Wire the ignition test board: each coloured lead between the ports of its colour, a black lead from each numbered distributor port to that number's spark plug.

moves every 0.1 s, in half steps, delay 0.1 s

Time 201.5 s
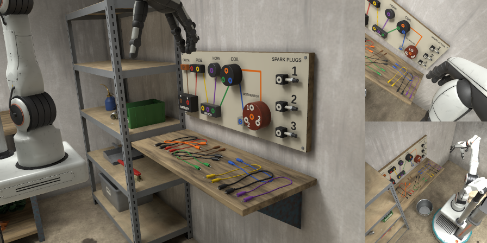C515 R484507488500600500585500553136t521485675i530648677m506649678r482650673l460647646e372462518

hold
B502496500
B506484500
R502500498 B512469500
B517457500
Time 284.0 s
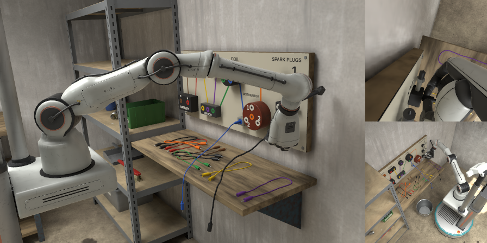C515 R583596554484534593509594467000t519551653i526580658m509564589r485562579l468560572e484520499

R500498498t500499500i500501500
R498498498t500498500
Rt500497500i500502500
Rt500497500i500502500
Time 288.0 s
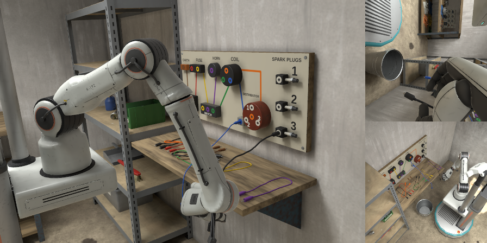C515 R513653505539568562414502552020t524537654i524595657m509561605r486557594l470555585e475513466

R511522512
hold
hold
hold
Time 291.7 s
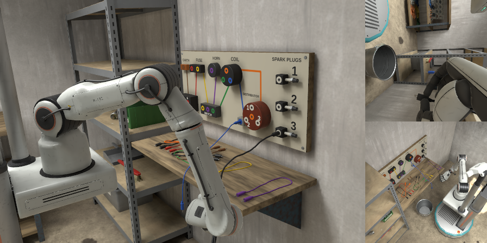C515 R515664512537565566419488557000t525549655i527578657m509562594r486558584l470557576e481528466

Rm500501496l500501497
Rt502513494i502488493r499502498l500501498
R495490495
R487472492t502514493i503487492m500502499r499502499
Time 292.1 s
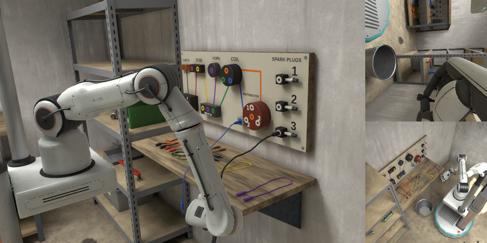C515 R515664512537565566419488557000t524549655i526578657m509563590r486559580l469559572e481528466

R483454488499496496500i503486492r500502499l500501500
R480442485495488489500t502515493
R480434483492478483500t502518491i502483490
R482430485490474481500t503520490i503481489
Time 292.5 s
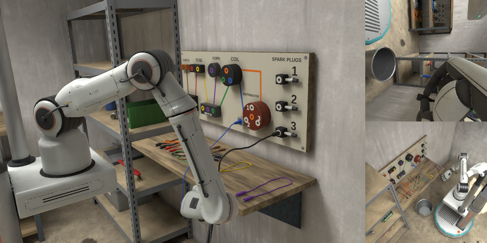C515 R511653509537565566415494553001t525549655i527578657m509564589r486561580l469560572e477519466

R483432488489472478500t503523488i502479486
R485432490489470478500t504525486i500477484
R487430488489468478500t505526486i504476484
R487430488489470478500
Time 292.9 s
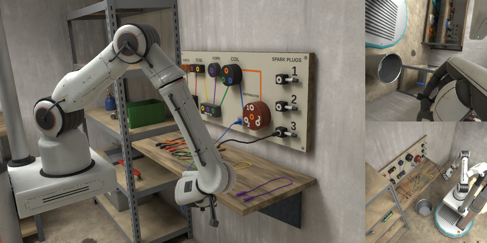C515 R507638507534565568407513534000t524549654i527578657m509564589r486561580l469560572e470501470

R487428490489470478500t504526486
R487430490489470478500
R487428488489470478500
R487430490489470478500
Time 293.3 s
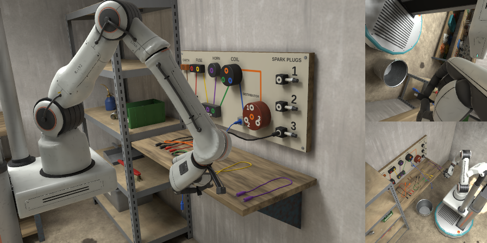C515 R504623505531565569406532512000t525549655i526578657m509564589r486561580l469560572e458486477

R487430490489470478500
R487430490491472479500
R489432490491472479500
R493436495489470478500
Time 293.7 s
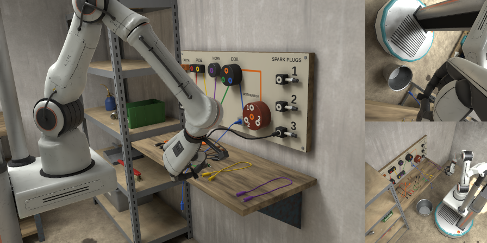C515 R501608503527566570413547489000t525549655i526578657m509564589r486561580l469560572e443474483

R500444502489470478500
R509452511489470478500
R521464523489472478500
R532478535489472478500
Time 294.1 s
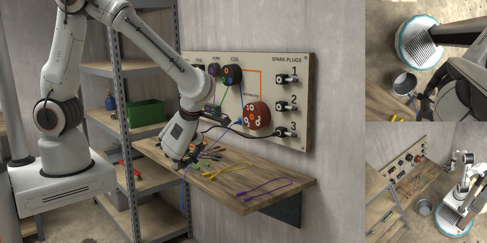C515 R502596505523568570427559467000t525549655i526578657m509564589r486561580l469560572e430467490

R541488544489472476500
R544492548489472476500
R546492551491472477500
R548494551491472477500
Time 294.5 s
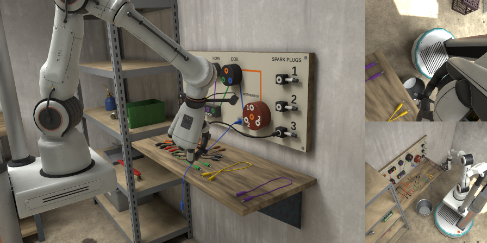C515 R510594515520570568447566447000t525549655i526578657m509564589r486561580l469560572e426466494

R550496551489474476500
R548496551489474476500
R548494551489474474500
R548494551489472474500
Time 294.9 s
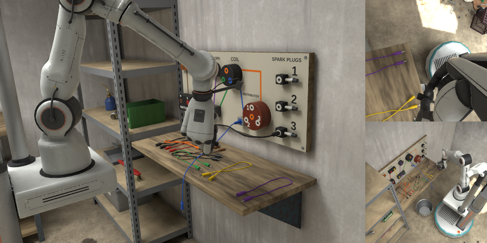C515 R521593527518573566471568433000t525549655i526578657m509564589r486561580l469560572e428466498

R548496551491474477500
R549496553491474477500
R548496551489472476500
R548494551489472474500
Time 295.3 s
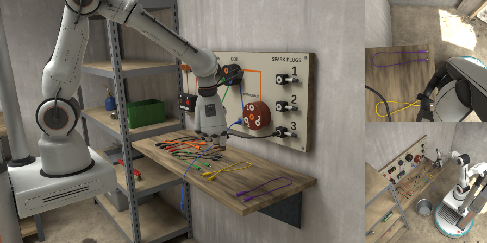C515 R531592539516575564498565424000t524549655i526578657m509564589r486561580l469560572e430467502

R548496551489474474500
R548496551489474474500
R546496549491474477500
R545496544493476479500
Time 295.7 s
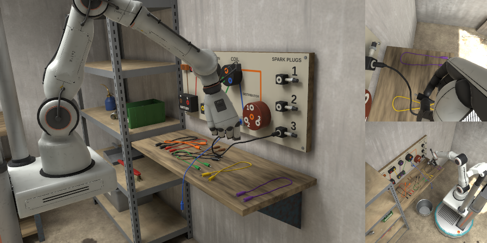C515 R541591550516578561526556421000t524549655i526578657m509564589r486561580l469560572e433469507

R544498536494484483500
R542498532497492490500
R530498520499498496500
R515500508t504524487i505478485
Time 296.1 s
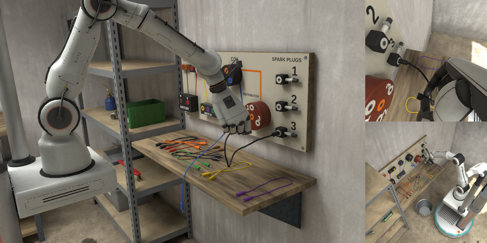C515 R550590559517578560540550423000t524549655i526578657m509564589r486561580l469560572e438472511

R502500498t504522489i504480487r499500499
Rt503517491i503484490m500500498r499501498l500500499
Rt503513494i503487493l500501498
Rt502512494i499488493m500500499l500500499
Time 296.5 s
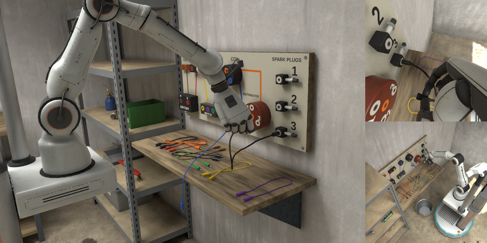C515 R551590560518578559540550423001t525549655i532577657m509564588r485561579l468560572e439472512

Rl501500500
hold
Rt503512494i502489493m500500501r500500501l501499501
hold
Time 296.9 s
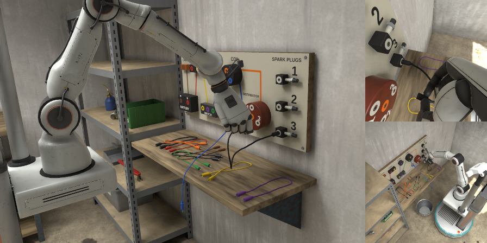C515 R551590560518578560540550423001t524549655i526578657m509564587r485562578l468560571e439472512

hold
hold
hold
R517500506499492504500
R534498517497486508500
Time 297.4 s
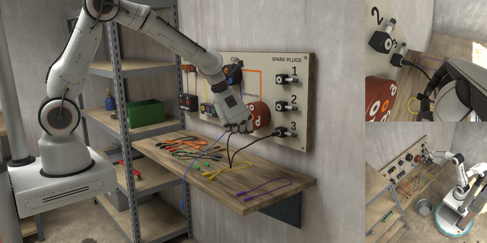C515 R552590560516579560541550424001t525549654i526578657m509564588r485562579l468559572e441473512

R541500522497484510500
R538498521497484508500m500500501
R528498514497488506500t504515493i503486492
R517498506497492504500
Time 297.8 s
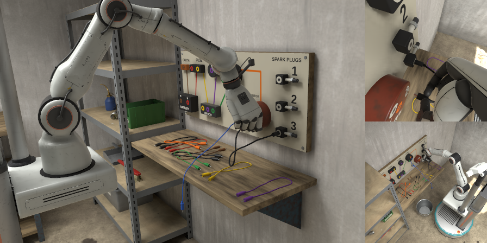C515 R559590565505581558545550426001t525549654i526578657m509564588r485562579l468559572e448478514

R508500501t503512495i502488494
hold
hold
hold
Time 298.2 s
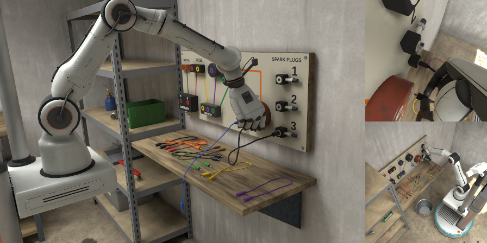C515 R561590566502582558547550427001t525549655i526578657m509564589r485562579l468559572e451480515

hold
R502498500
R504496503
R506496503
R504498501
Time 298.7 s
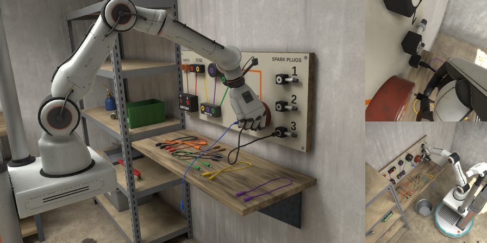C515 R562590566503582558547550427001t525549655i526578657m509564589r485562579l468559572e451480516

R504500501
R504500501
R504500501
R504498501t503513494i503488493
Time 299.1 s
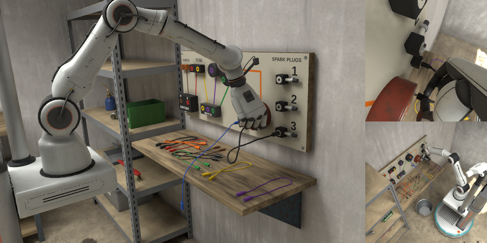C515 R563590567503582558547550427001t525549655i526578657m509564589r485562579l468559572e452481516

R506498501t503515493i503485491
R506498503t504518491i504483489
R506496503t504520490i504480487
Rt505523488i505478485
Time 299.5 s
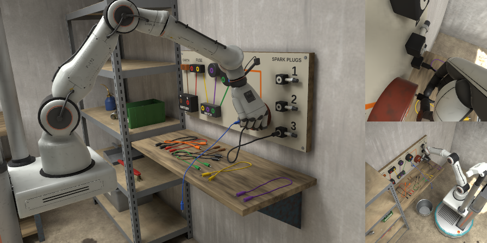C515 R563590567503582558546550427001t524549655i526578658m509564589r485562579l468559572e453482516

Rt505525486i506476483
R504498503t505526486i506475483
hold
hold
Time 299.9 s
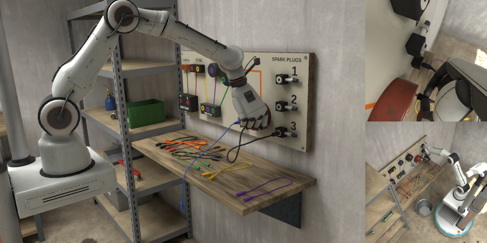C515 R563590567503582558546550427001t524549654i526578658m509564589r485562579l468559572e453482516

R504496503500502500500
hold
R507496505500502500500
R509496505500502500500
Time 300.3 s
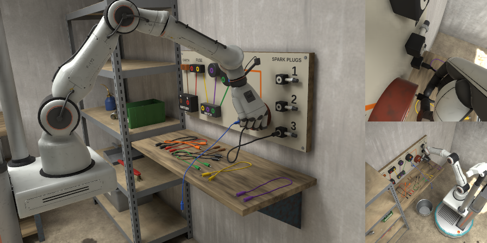C515 R563590567503582558545550426001t524549655i526578658m509564589r485562579l468559572e453482516

R511496508
R511496508
R513496510
R513496510t505525486
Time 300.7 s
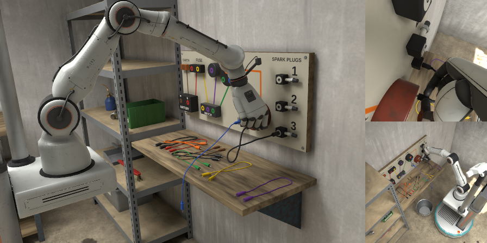C515 R564590567503582557544550426000t523550654i526578658m509564589r485562579l468559572e454483517

R513496510
hold
R507494505
hold
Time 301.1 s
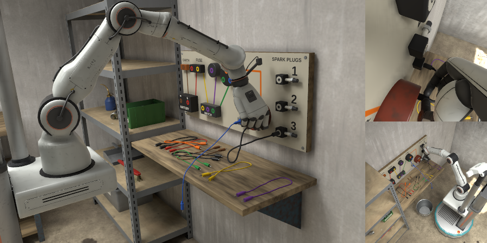C515 R565590568503582557544550426000t523550654i526578658m509564589r485562579l468559572e454483517

Rt503517492i504483490
R504496503t501504498i501495498
R502496500t500499500i500501500
R500498500t500498500
R498500498t500497500i500502500
Rt500497500i500502500
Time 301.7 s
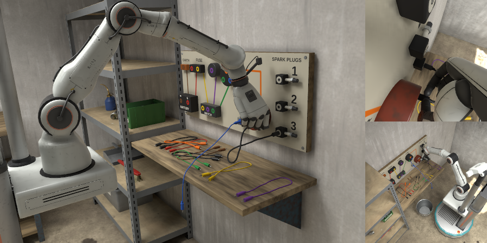C515 R565590568504582557544550426003t523548654i526580658m509564589r485562579l468559572e454483517

Rt501494500i499509499m500499504r500499502l500499502
Rt501491500i498515498m500499508r501495505l501497507
R497496494t501494500i498511499m500499508r500498507l501498505
R488484484t501498500i499505500m500500509r500499505l502498508
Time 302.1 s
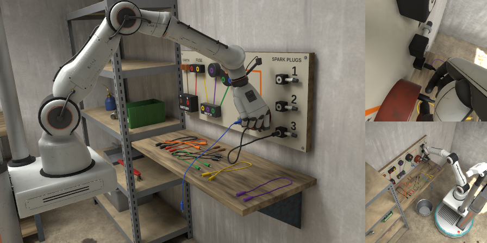C515 R565590568503582557545550426015t523541654i524591656m509563595r486558583l468557576e454483517

R474468480500502500500i500499500m500499508r500499509
R455458488498504500500m500499507l501499506
R441458506494506499500r500498505l500500503
R430462529490512497500r500500502l500500502
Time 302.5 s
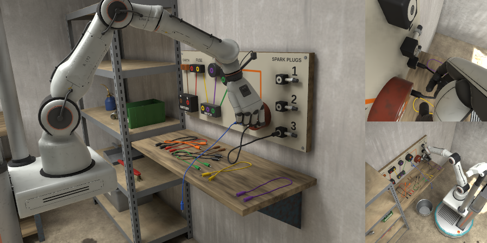C515 R558583566505582557543549424016t524541654i524593656m509562604r486557592l470556583e448478515

R425468546488514496500
R422472556488516496500l501500501
R420472558488516496500
R417470562489516494500
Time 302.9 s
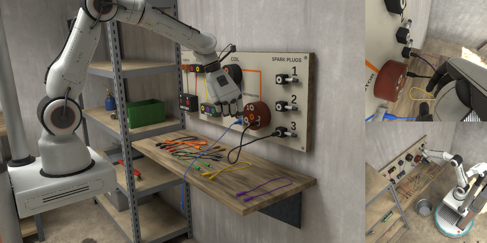C515 R543577576514586549536542416015t524541654i524593656m509562605r486557593l470556584e436472517

R417474564489516494500m500500501
R417482564486518496500
R422500558486520496500
R446542541487520494500
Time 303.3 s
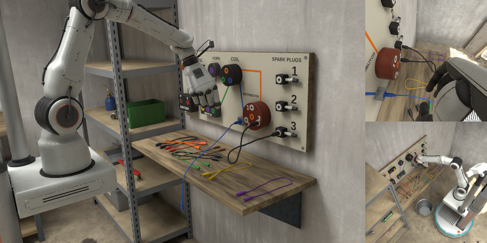C515 R525572588524589538526531409015t524541654i524593656m509562605r486557593l470556585e428470522

R471582524487520494500
R487604510486520496500
R494606503488518496500
R498602502491516495500
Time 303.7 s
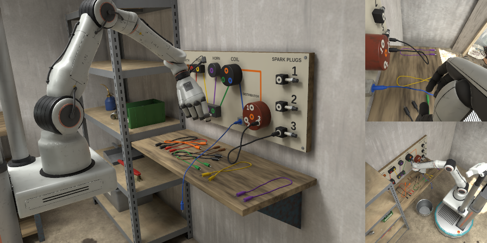C515 R520590593533591523512520403015t524541654i524593656m509562605r486557593l470556585e431477534

R496602501489516494500
R496604501489516494500
R498600500491516495500
R498592500491514495500
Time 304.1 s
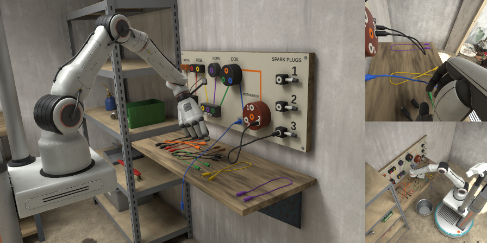C515 R520612593539591511500512401015t524541654i524593656m509562605r486557593l470556585e439489548

R498580500493510495500
R498562500496506497500
R499544496
R499522496
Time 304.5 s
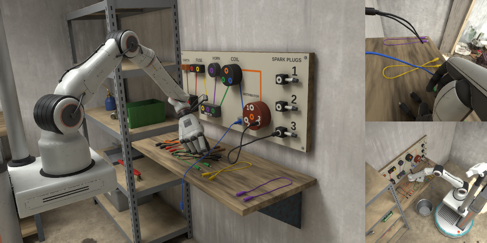C515 R520629593542591503493506400015t524541654i524593656m509562605r486557593l470556585e445504558

hold
hold
hold
hold
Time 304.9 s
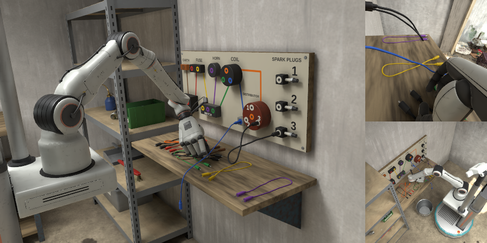C515 R520630593542591503493507400015t524541654i524593656m509562605r486557593l470556585e445504558

hold
hold
hold
hold
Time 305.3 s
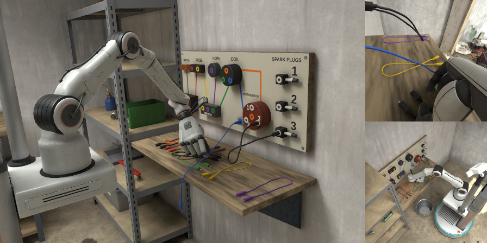C515 R520630593542591503493507400015t524541654i524593656m509562605r486557593l470556585e445504558

hold
hold
hold
hold
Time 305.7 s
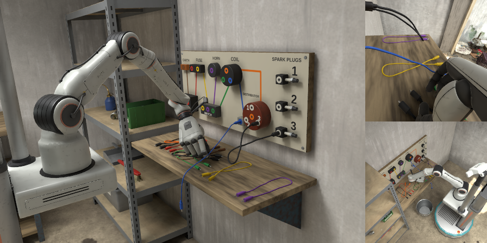C515 R520630593542591503493507400015t524541654i524593656m509562605r486557593l470556585e445504558

hold
hold
hold
hold
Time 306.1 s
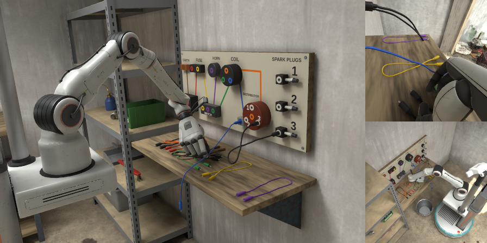C515 R520630593542591503493507400015t524541654i524593656m509562605r486557593l470556585e445504558

hold
hold
hold
hold
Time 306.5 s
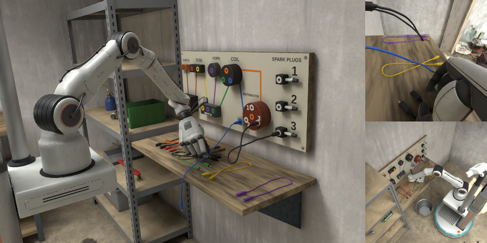C515 R520630593542591503493507400015t524541654i524593656m509562605r486557593l470556585e445504558

R503500496500498500500
R507500495500494500500
R509502493500492500500
R509502493502494500500
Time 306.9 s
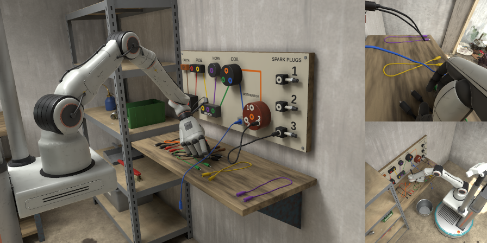C515 R521630593542591504496507400015t524541654i524593656m509562605r486557593l470556585e445504558

R509502493502494500500
R509502493500492500500
R511502493500492500500
R509502493500494498500
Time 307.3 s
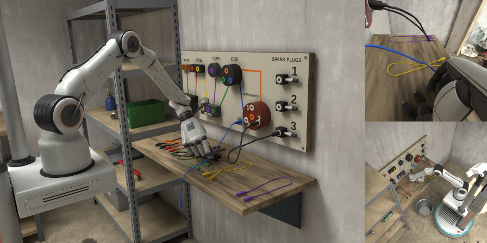C515 R523631592541591507501507400015t524541654i524593656m509562605r486557593l470556585e445503557

R509502495500494498500
R507504495500492500500
R507506495500492500500
R505508495500494500500
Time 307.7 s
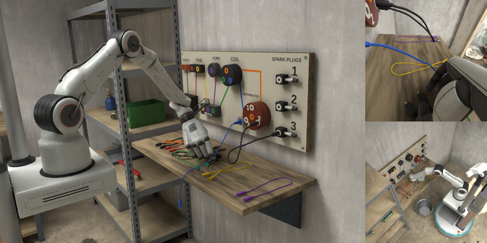C515 R525632591541591509507507400015t524541654i524593656m509562605r486557593l470556585e446503556

R504510497500496500500
R503510496
R503510496
R501510496
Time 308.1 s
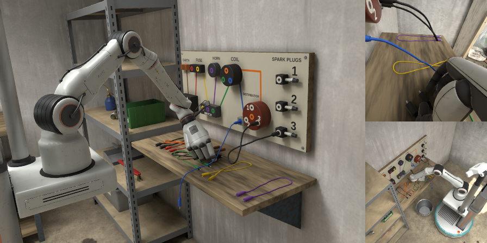C515 R526634591541591510509507401015t524541654i524593656m509562605r486557593l470556585e447504556

R500510498
R500510498
R500510498
R498498498
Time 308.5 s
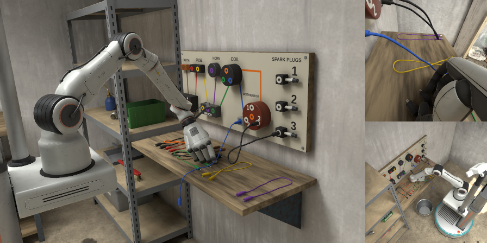C515 R526636591541591510509507401015t524541654i524592656m509562605r486557593l470556585e447505557

R498498498i500500501
hold
hold
hold
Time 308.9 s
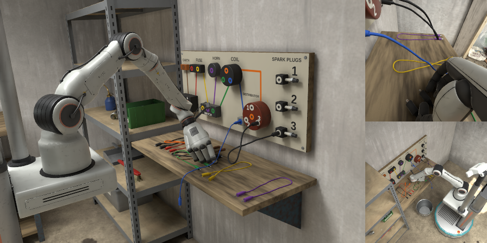C515 R526635591541591510509507401015t524541654i525592656m509562605r486557593l470556585e447505557

hold
hold
hold
hold
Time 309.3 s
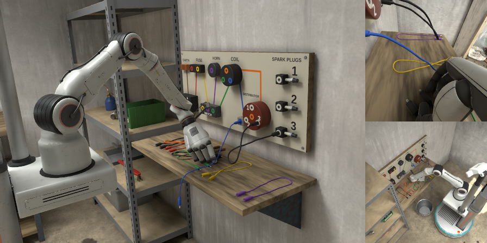C515 R526635591541591510509507401015t524541654i525592656m509562605r486557593l470556585e447505557

Rt500505500i500495500
hold
hold
Rt500502500i500495500
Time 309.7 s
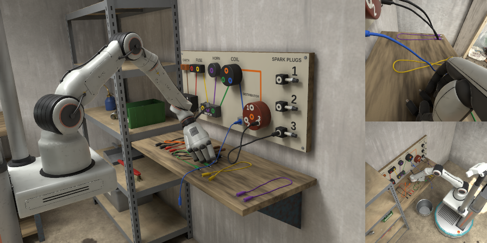C515 R526635591541591510509507401009t524545654i525588656m509562605r486557593l470556585e447505557

hold
Rt500502500i501495500
Rt501503499i501495498m500500499l500500499
Rt501512495i502488494m500500496r500501496l500500497
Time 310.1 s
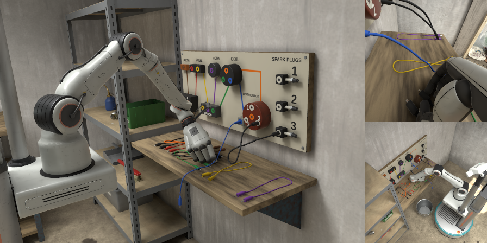C515 R526635591541591510509507401006t524546655i525585657m509562605r486557593l470556585e447505557

Rt502519491i503482490m500499495r500500496l501500496
R500502498m500500495r500500496l501501496
Rt502516493i503484492m500500495r500500496l501501496
R501502496t503517493i503483492m500500495r500500496
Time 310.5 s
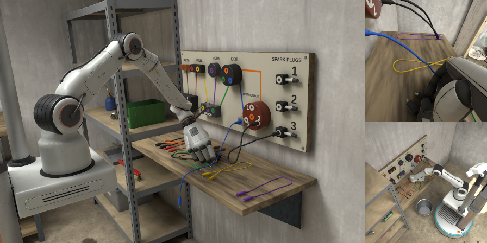C515 R526636591541591510509507401000t524551653i526580655m509561600r486557589l470556580e447505557

Rt503518492i504482491m500500496r500501496l500501497
Rt503520490i504480489m500500496r500501496l500501497
Rt504524488i505477486m500500496r499501496l500501497
Rm500500496r499501496l500501497
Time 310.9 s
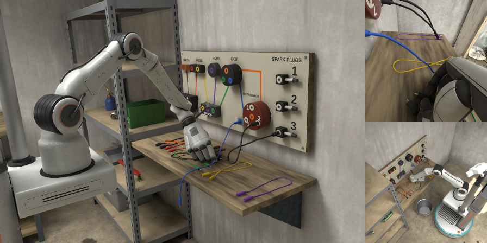C515 R526636591541591510509507401000t524551653i526580656m509562594r486558584l470558576e447505557

Rt504525487m500501496l500501497
Ri505476485r500502498
R499502496
Rm500502499r500502499l500501499
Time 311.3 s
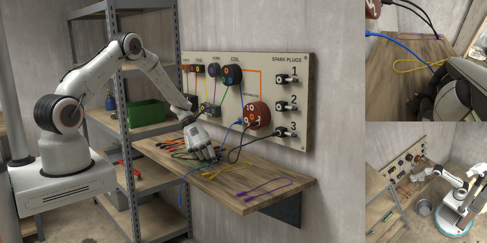C515 R526636591541591510509507401000t524551654i526580656m509563590r486559581l469559573e447505557

R500502498
hold
R498500498
R499488496
R501468496502498500500
